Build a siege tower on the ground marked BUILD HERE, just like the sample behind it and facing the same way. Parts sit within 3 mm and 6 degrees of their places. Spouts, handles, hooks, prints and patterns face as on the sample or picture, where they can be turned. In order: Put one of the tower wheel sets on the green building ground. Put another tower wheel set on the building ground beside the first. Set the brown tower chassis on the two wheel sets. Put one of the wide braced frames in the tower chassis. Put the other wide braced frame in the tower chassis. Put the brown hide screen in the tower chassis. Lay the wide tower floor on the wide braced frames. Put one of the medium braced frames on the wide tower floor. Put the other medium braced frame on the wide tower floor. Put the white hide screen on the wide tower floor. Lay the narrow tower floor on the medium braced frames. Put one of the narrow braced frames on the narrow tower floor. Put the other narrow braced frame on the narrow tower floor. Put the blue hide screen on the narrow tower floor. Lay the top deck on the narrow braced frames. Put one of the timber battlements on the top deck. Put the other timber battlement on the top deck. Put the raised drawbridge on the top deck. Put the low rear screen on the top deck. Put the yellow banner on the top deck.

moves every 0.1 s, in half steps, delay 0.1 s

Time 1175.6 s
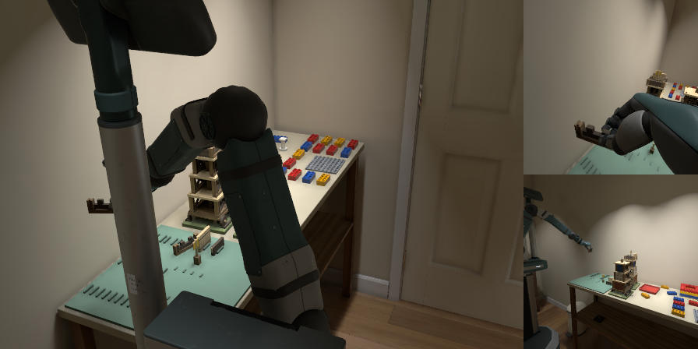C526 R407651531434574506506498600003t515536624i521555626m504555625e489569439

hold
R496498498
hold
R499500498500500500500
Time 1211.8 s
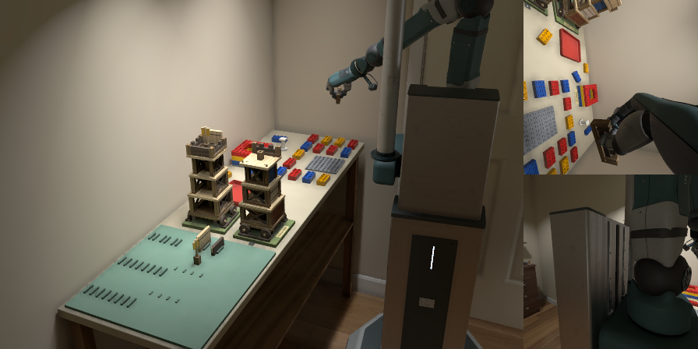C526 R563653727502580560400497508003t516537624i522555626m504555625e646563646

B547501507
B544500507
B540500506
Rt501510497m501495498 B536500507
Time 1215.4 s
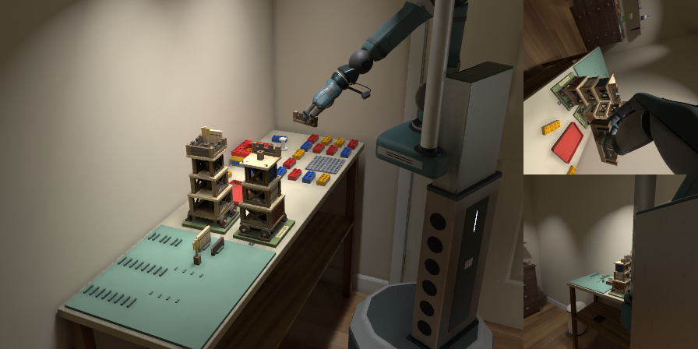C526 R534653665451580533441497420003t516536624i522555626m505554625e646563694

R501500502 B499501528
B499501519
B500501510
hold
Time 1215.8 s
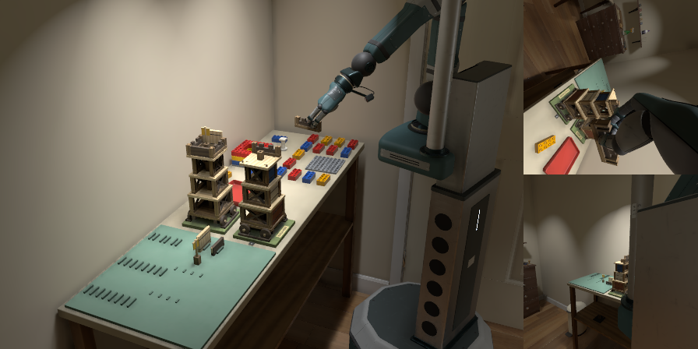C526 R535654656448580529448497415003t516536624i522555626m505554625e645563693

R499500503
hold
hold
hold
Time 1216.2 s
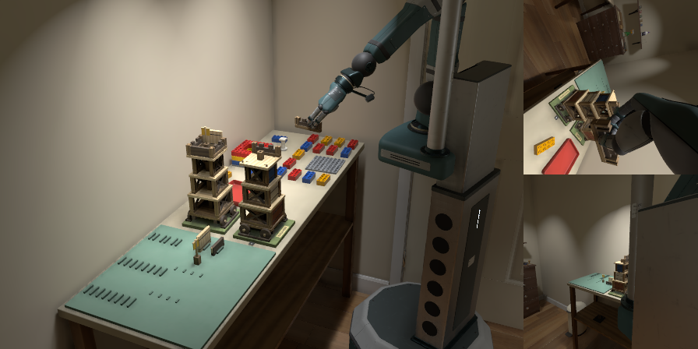C526 R536653655448580529448497414003t516536624i522555626m505554625e645563694

R484498484500498500500 B500500500
R466496466500494500500
R446494444501490502500
R433490428501488502500
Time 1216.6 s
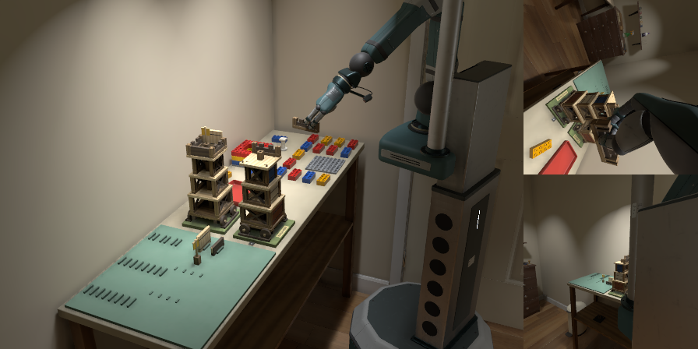C526 R532653652447580528450497414003t516536624i522555626m505554625e641562692

R427490422501488502500
R425490419501488502500
R424490417501490502500
R424490417501490502500
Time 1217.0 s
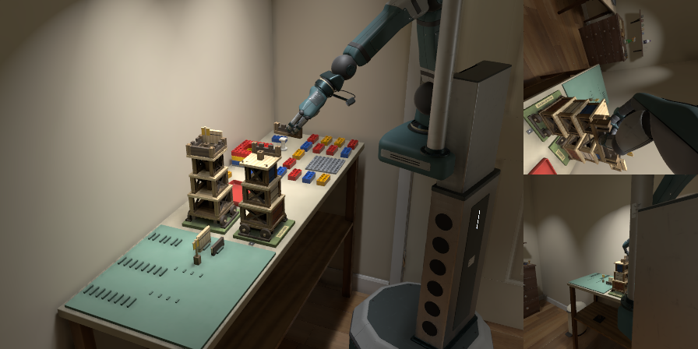C526 R517651637445579525457498410003t516536624i522555626m505554625e624563684

R425490416501490502500t502511497i499494498
R426496418499492503500
R438516430499494503500
R453538447501494502500
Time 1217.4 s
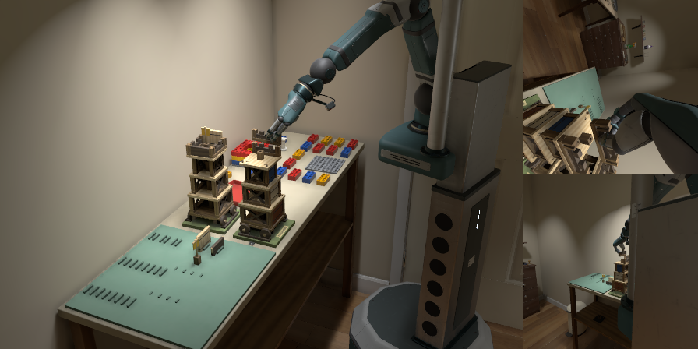C526 R501650619443579522463499407003t516537624i521556626m505554625e608569675

R475546469
R493542488499498503500
R502524499
R503508501
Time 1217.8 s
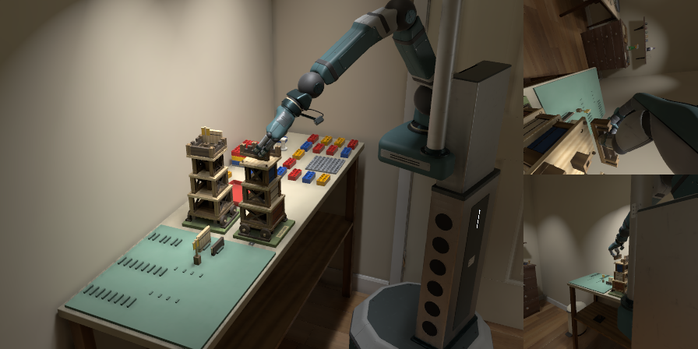C526 R494658612442578521465499406003t516537624i521556626m505554625e599574669

hold
hold
R500490500
R500482500
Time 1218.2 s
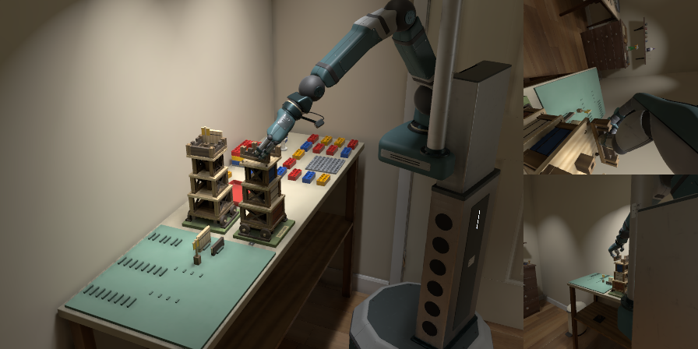C526 R494659612441578521465499406003t516537624i521556626m505554625e599574668

R500484500
hold
hold
hold
B500500505
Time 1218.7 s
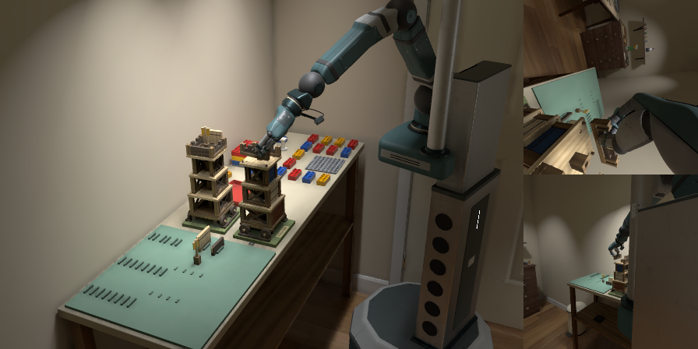C526 R494657612441578521465499406003t516537624i521556626m505554625e600574669

B500500519
R502500499 B500500538
B500500551
R503500498 B500500551
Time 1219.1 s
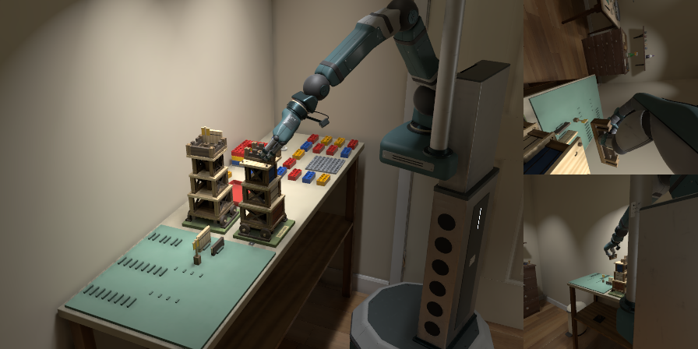C526 R500657601440578516472499404003t516537624i521556626m505554625e601574666

B500500540
B500500522
R498498501 B504500513
R498500501 B512500522
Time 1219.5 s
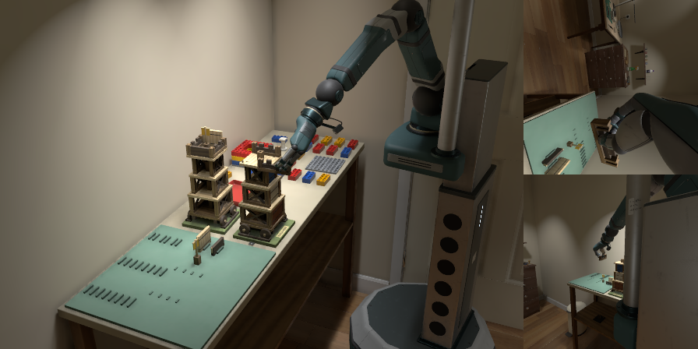C526 R508657586439578510482499402003t516537624i521556626m505554625e602574661

B521501539
Rt500510496m499497498 B527501548
R500500500 B526501545
B520500534
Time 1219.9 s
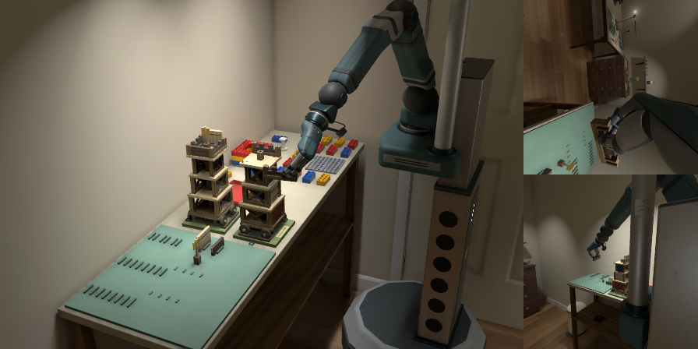C526 R513657575438578503494499400003t516537624i521556626m504554625e598574660

B510500517
R501498502
R501498502
hold
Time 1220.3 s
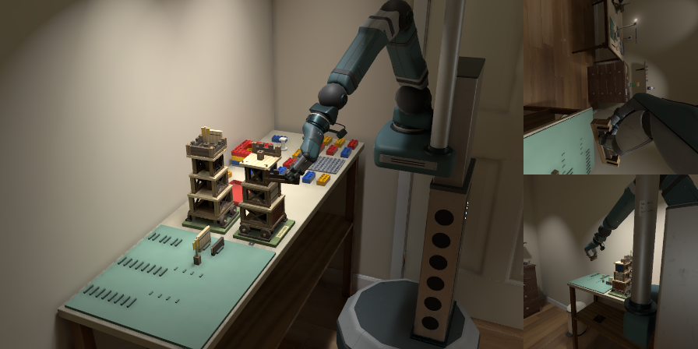C526 R514657572438578500498499400003t516537624i521556626m504554625e595574660

hold
hold
hold
hold
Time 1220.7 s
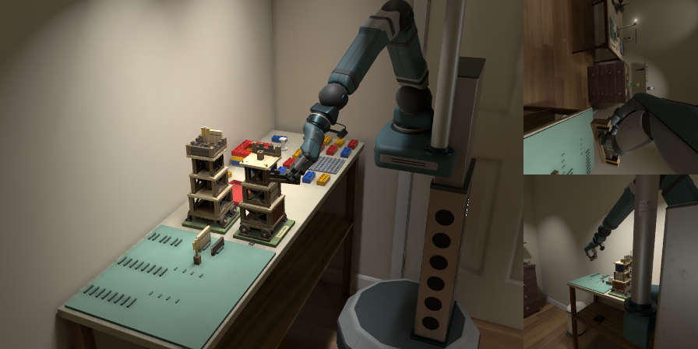C526 R514657571438578500498499400003t516537624i521556626m504554625e595574660

hold
R492496518500504500500
R481494539500508500500
R467488563499512498500
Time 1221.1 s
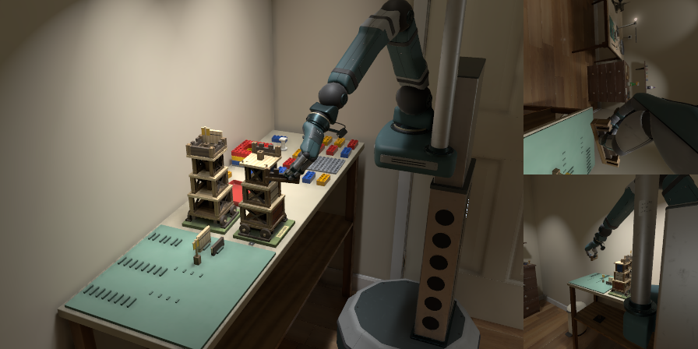C526 R513656574438578501497499400003t516537624i521556626m504554625e595573661

R459486580501516497500
R454486592501518497500
R453486595501520497500
R452484596501520497500
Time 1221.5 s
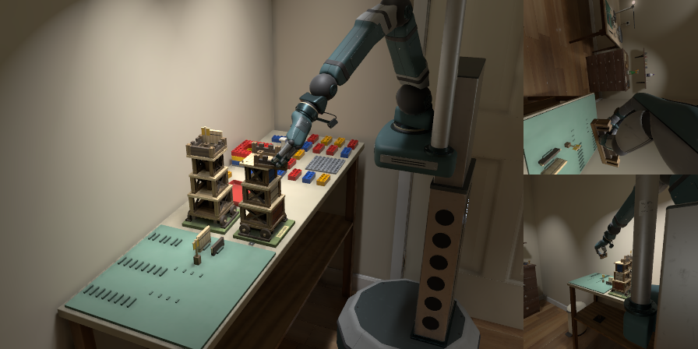C526 R505654590440579508485499401003t516537624i521556626m504554625e596571667

R451488594501520497500
R456504584500518500500
R465522567500514500500
R478534541502508499500
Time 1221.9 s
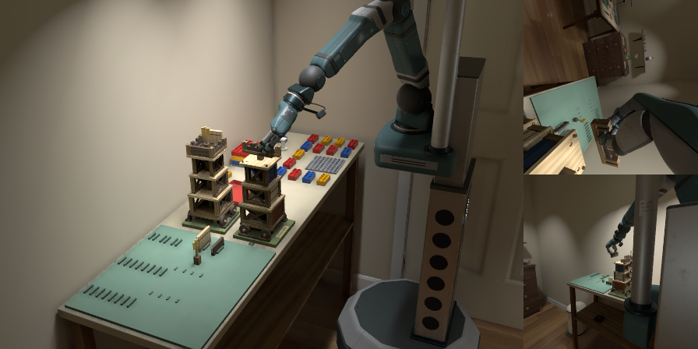C526 R496653608442580516472499404003t516537624i521556626m504554625e596569673

R490536518
R499524505500502500500
R499508503
hold
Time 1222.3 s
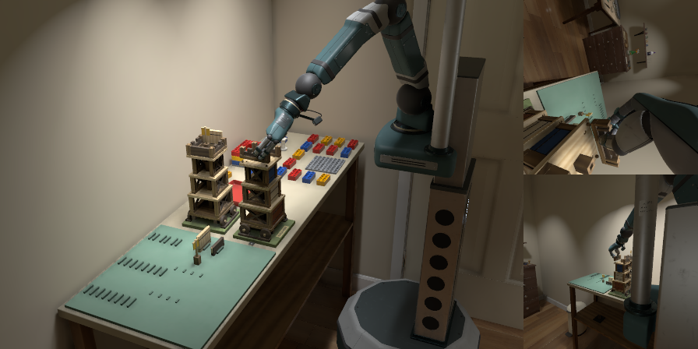C526 R494659612443580518469500405003t516537624i521556626m504554625e593570673

hold
R500504500498500504500
R498506501496502505500
R498508501t500510497m501497499
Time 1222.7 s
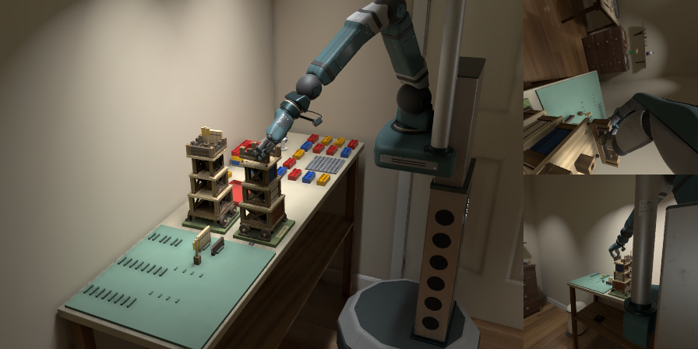C526 R494660612442580517469498405003t516537624i521556626m504554625e593570673

R500510500
R500512500
R500512500
R500512500
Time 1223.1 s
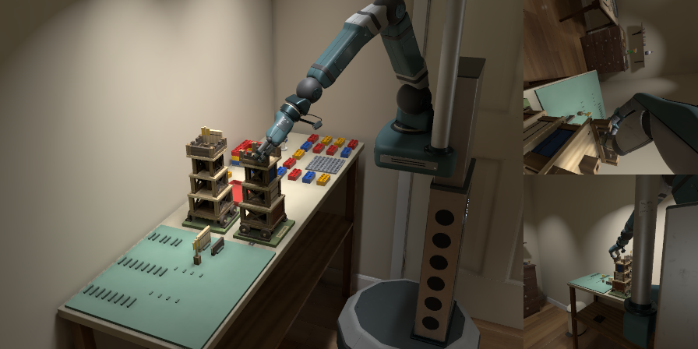C526 R494662612442579517468497405003t515537624i521555626m504555625e592570673

R500512500
R499508503
R499506503500500500500
hold
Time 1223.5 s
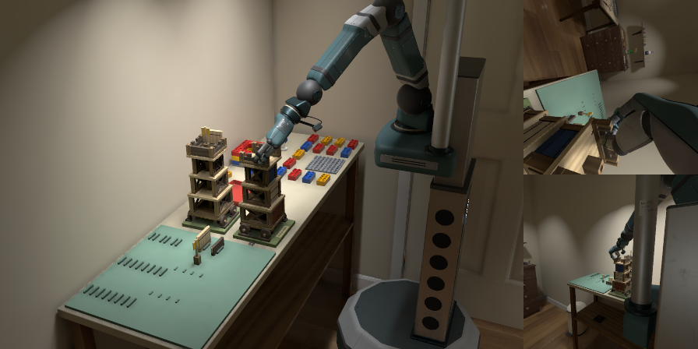C526 R494663612441579517468497405003t515537624i521556626m504555625e591571672

hold
R498500501
hold
hold
R500502500
R500500500
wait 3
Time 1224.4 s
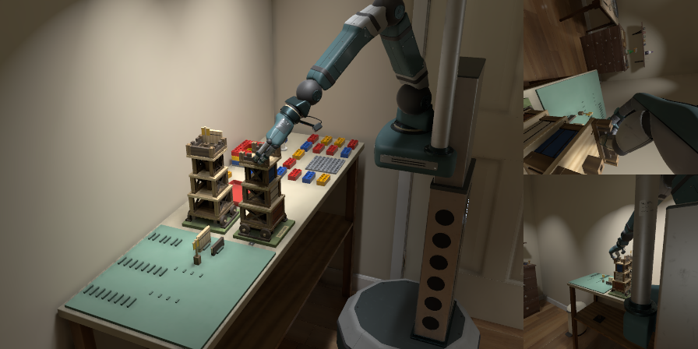C526 R493663612442579517468497405003t515537624i521556626m504555625e591571672

hold
R498502501t501505499i500496499m500498499
R500504500t499500500i500499500m500499500
R500506500t500498500i500502500m500502500
Rt500496500i500504500m500505500
Rt500493500i500510500m500509500
Ri500509499m500507500
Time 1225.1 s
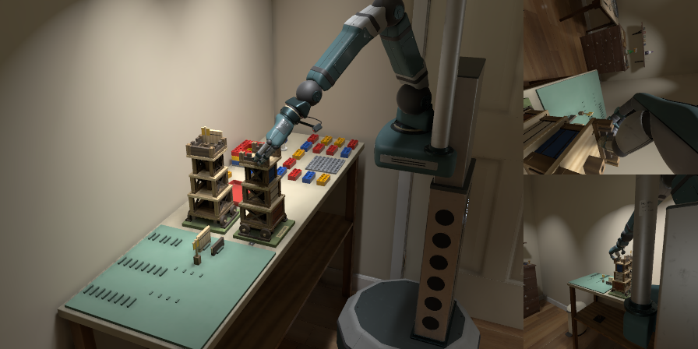C526 R493664612442579517468497405010t515533624i521559626m504558625e591571672

Rt500498500i500505499
Ri500500499m500501500
Ri500498500
hold
R500490500
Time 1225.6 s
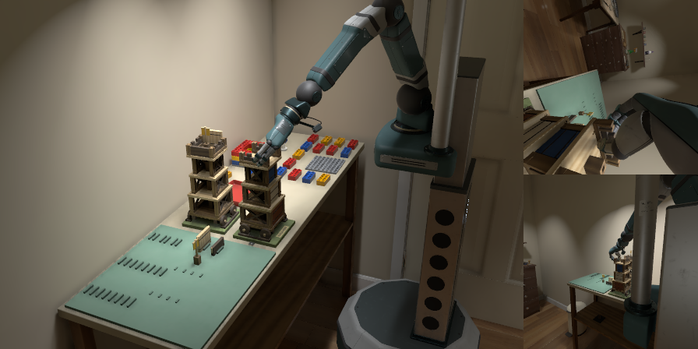C526 R493664612442579517468497405019t515530624i521564625m504564625e591571672

R500474500
R503458501
R503450498
R515450482498498497500
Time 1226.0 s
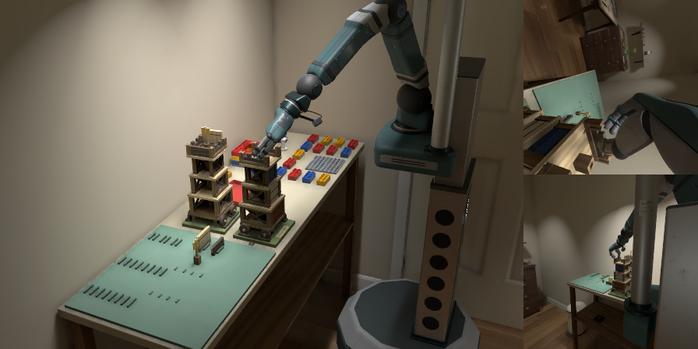C526 R494658612442579517468497405018t515530624i521564625m504564625e593570673

R534458459496496493500
R552468439494494490500
R563476426495492487500
R569482420494492485500
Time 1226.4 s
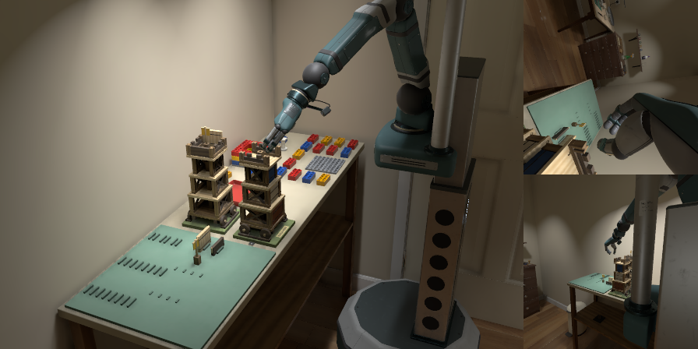C526 R502650603446583512471496404018t515530624i521564625m504564625e598568674

R572486416494492485500
R572486416495492487500
R571486419495492487500
R561486430496494489500
